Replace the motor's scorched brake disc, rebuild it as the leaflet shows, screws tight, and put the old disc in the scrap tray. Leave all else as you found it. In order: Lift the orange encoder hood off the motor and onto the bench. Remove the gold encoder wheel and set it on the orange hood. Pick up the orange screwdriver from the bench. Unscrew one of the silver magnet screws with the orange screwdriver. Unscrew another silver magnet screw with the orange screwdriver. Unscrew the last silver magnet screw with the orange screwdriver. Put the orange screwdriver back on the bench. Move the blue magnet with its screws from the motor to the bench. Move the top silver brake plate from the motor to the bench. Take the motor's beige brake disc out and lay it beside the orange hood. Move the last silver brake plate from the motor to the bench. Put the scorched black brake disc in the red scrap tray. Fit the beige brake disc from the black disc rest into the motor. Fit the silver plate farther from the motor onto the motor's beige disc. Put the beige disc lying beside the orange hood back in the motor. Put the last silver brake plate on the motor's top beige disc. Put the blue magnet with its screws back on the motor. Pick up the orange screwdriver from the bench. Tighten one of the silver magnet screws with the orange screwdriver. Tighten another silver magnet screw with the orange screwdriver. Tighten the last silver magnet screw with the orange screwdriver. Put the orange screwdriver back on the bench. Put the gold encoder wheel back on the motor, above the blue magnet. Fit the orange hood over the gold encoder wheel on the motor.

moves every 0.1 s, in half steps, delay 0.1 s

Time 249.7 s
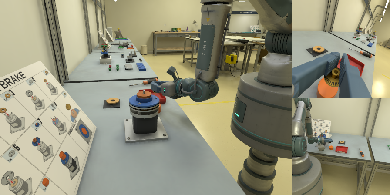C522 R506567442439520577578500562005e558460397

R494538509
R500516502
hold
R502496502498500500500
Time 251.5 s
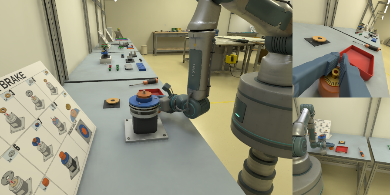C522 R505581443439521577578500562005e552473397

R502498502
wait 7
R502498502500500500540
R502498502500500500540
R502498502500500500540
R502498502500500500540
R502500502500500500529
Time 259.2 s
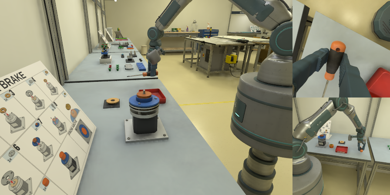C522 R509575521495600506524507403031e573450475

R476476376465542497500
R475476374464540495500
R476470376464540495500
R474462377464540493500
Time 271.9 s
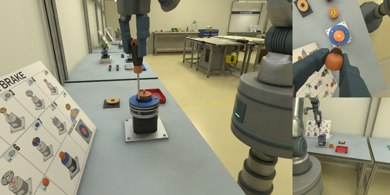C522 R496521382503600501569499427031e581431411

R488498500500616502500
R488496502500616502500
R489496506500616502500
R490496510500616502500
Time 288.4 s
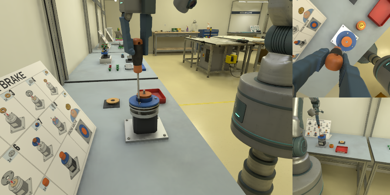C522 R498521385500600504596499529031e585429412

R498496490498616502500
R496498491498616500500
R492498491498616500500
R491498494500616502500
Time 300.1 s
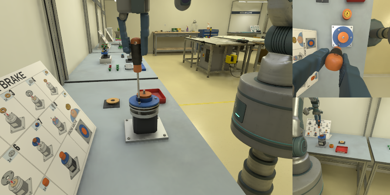C522 R497521383502600503597499474031e583430411

R502500502498524502500
R503502504498504502500
R503504506500470500500
R505502507500438500500
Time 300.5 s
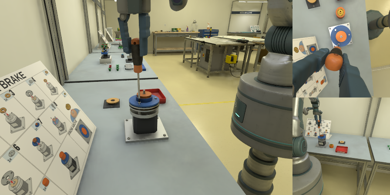C522 R497521383501600502596499472031e583430411

R506502511498414500500
R505500513498398500500
R501500516500392502500
R499500515500392502500
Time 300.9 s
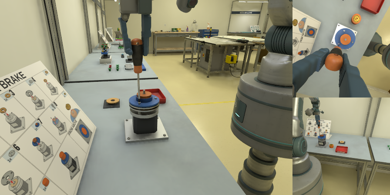C522 R498521386500600502590499543031e585429412

R496500513500392502500
R494500511500390502500
R492500510498390502500
R491500508498398502500
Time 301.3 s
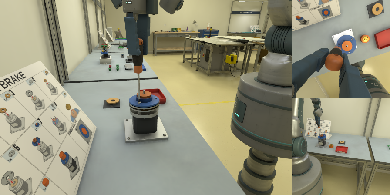C522 R496521388499600501530500595031e585428414

R494500503499438504500
R498500500501478504500
hold
hold
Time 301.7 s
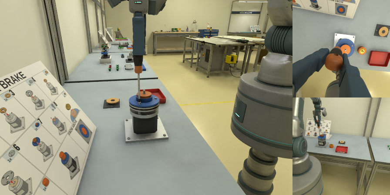C522 R495521389498600501503499600031e584429414

R502496502
R504494501498508502500
R508492498498548502500
R511492494498592502500
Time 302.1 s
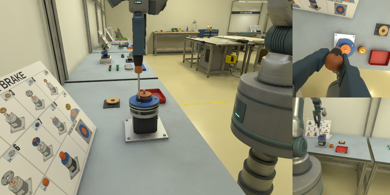C522 R496521388498600501518499598031e585428414

R513494491498612502500
R510498490500616500500
R508498488500616498500
R504498487500616498500
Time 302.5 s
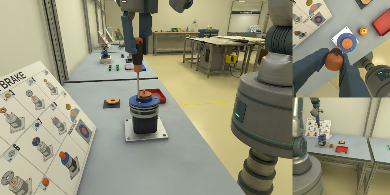C522 R497520386499600503587499549031e585428412

R502496487500616500500
R498496490498616502500
R496496491498616502500
R495496493498616500500
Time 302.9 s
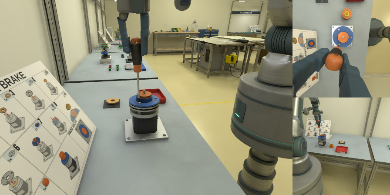C522 R497520383501600502593500464031e583430411

R491498494500616500500
R487498496500616502500
R490498500500616502500
R491496504500616502500
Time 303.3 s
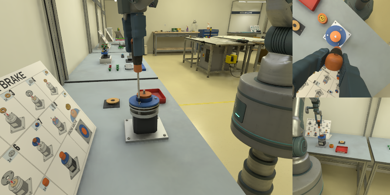C522 R494521382503600500531499405031e580432411

R491496506500616502500
R491496508500614502500
R492496512500614502500
R494496513502616502500
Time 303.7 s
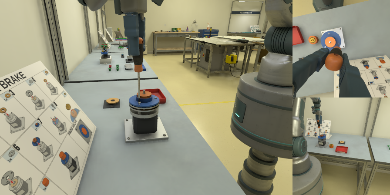C522 R491520383502600498446499416031e579433412

R497496515502616502500
R501496514502616502500
R505496515500616500500
R507498515500612500500
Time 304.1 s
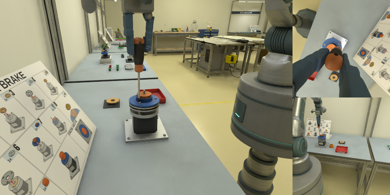C522 R491520386500600497401499489031e580432413

R506498511502588500500
R505498507502558500500
R505500503500528500500
R505504503500504500500
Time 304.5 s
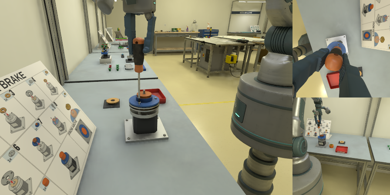C522 R491521388499600498407500536031e581431414

R500502500500470500500
R499502494500438500500
R498502490500410500500
R500498490498394500500
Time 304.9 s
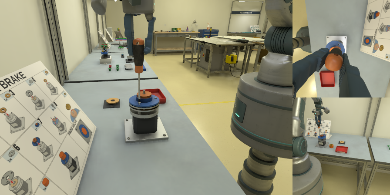C522 R491521386500600498400500495031e580432413

R504498489498386500500
R508498488498384500500
R510498490498386500500
R511498492498388498500
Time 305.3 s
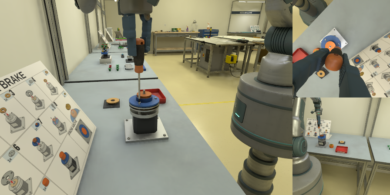C522 R491521383501600499440500420031e579433412

R511498494500386498500
R513498495500386498500
R516498499500386498500
R517498503500386500500
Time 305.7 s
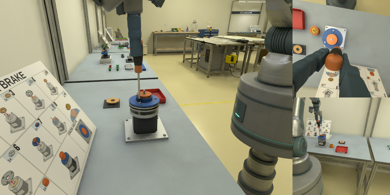C522 R494521382503600501522500402031e580432410

R515498505500386500500
R514498507500386498500
R512498510500388498500
R511500512500388500500
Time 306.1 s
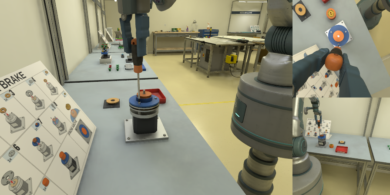C522 R497521383501600502588500453031e583430411

R509500515500386500500
R505500515500386500500
R501500514502386500500
R499500515502386500500
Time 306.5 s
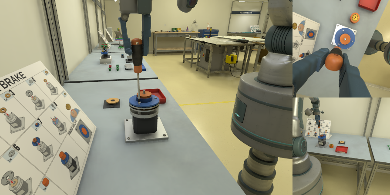C522 R497521386500600502593499538031e585429412

R496500513500386502500
R496500513500386502500
R494500509500386502500
R491500508500396502500
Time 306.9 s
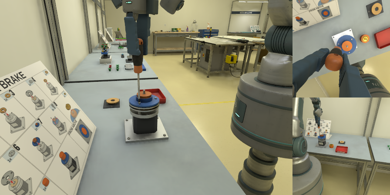C522 R496521388498600501531499595031e585428414

R495500505500436502500
R498500502500478502500
hold
hold
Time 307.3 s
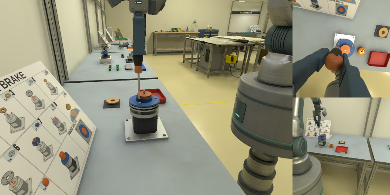C522 R495521389498600501502499600031e584429414

R502494502
R502490502
R502486502
R504486501498508502500
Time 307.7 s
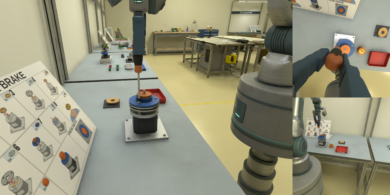C522 R495520389497600501502499600031e585428414

R508490498498548502500
R513494495500592500500
R515496491500612498500
R516496489500614498500
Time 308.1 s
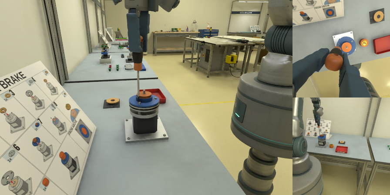C522 R497519387498600502557499582031e586428413

R516498487500614500500
R520498486500614500500
R522496486498614500500
R520496488498614500500
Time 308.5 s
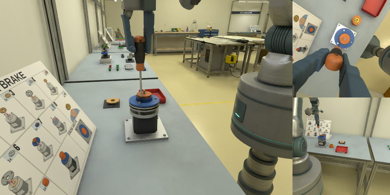C522 R500519384500600503600499509031e587427412

R521496492498614500500
R520496496500614500500
R519496502500614502500
R516496509500614502500
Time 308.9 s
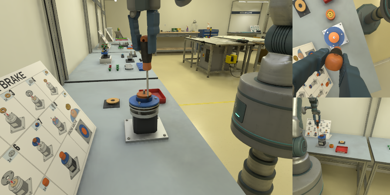C522 R504519383503600502571499430031e589426412

R514496518500614500500
R509498523500614500500
R505498527500614502500
R504496532502614502500
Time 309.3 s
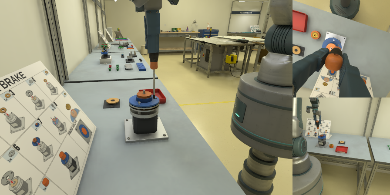C522 R506519387503600499492499400031e590425415

R503496534502614502500
R501498535502612502500
R500500533502612502500
R500498529502614502500
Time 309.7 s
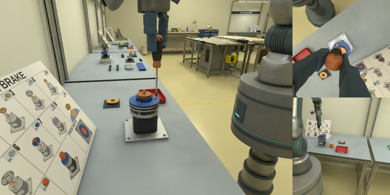C522 R505519394501600498419500441031e592423418

R501498524500614500500
R504500522500614500500
R508500519502614500500
R511500514502614500500
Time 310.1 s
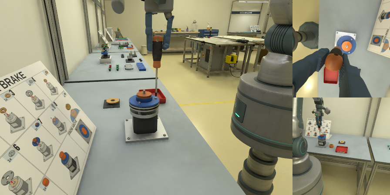C522 R505520399499600497403500525031e594422420

R514500509502614500500
R514500507502606500500
R509500504502566500500
R505502503
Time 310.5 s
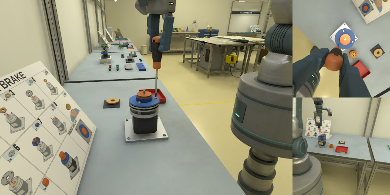C522 R507520400497600499443499582031e596421420

R502504502500504498500
R502506502
hold
R504500501
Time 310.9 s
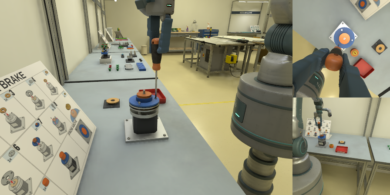C522 R507522400498600500445499583031e595421420

R504500501498500500500
hold
R502500500498494500500
R500502498498468500500
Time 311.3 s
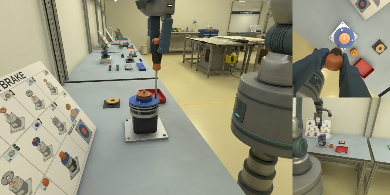C522 R507522400498600499443499582031e595421420

R497502496498440500500
R495502495498414498500
R495502493498398498500
R496500491498392498500
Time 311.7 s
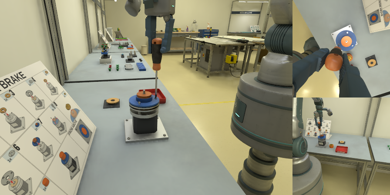C522 R506522399499600498407500536031e593423420

R500500488498392500500
R502500487498392500500
R504500489498390498500
R506498491498392498500
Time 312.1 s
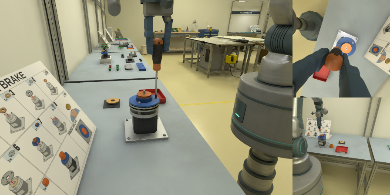C522 R505522396501600499410500456031e591424418

R508498490498392498500
R511498492498392498500
R511498494498392498500
R513498495498394498500
